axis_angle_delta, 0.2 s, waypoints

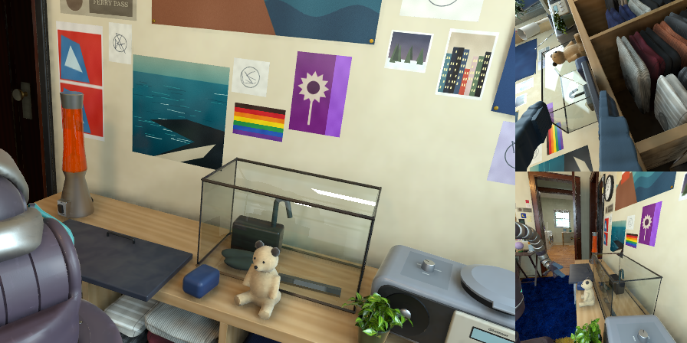R 366 248 -3, 56 -82 -8, 13 19 -97, 70. Camera -211 -338 557, 90 30 -31, 34 -93 10

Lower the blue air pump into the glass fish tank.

position: -1.1 -2.8 1.6; rotation: 0.62 -0.54 -0.57 18.5
